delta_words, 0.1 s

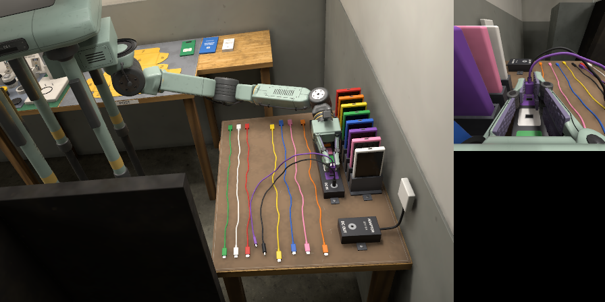R 195 826 834, -3 23 -97, -100 0 3, 15. Base. Camera 1665, -10 66 75, 99 15 0

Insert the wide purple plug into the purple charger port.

R down 4 away 1 tipaway 0 close 15 B500500500
